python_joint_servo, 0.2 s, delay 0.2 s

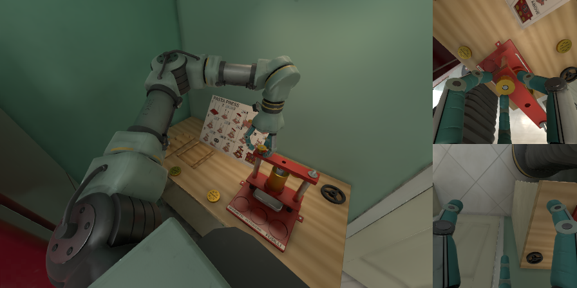R joints 81 59 -67 123 -135 134 126, 399 -289 191, 0 0 -100, 37 93 0, 142, tips 0 -82 147, 71 41 147, -71 41 147. L joints 115 42 -104 104 -105 106 23, 479 210 256, 0 -1 -100, 100 -5 0, 47, tips 0 32 147, 27 -17 146, -26 -17 146. Torso joints 310. Base. Head 44 39. Camera 88 58 595, 56 53 -64, 69 -72 0
right.servo_j([1.414, 1.029, -1.167, 2.153, -2.353, 2.332, 2.208])
right.gripper.move(0.142)
right.move_thumb(0.000, -0.082, 0.147)
right.move_index(0.071, 0.041, 0.147)
right.move_middle(-0.071, 0.041, 0.147)
left.servo_j([2.012, 0.726, -1.822, 1.809, -1.835, 1.858, 0.400])
left.gripper.move(0.047)
left.move_thumb(0.000, 0.032, 0.147)
left.move_index(0.027, -0.017, 0.146)
left.move_middle(-0.026, -0.017, 0.146)
torso.move(0.310)
base.move(0.000, 0.000, 0.000)
head.move(0.761, 0.687)

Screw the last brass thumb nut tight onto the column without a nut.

right.servo_j([1.414, 1.029, -1.166, 2.154, -2.353, 2.332, 2.208])
left.servo_j([2.072, 0.736, -1.824, 1.784, -1.816, 1.919, 0.379])
left.gripper.move(0.048)
left.move_index(0.028, -0.016, 0.147)
left.move_middle(-0.028, -0.016, 0.147)
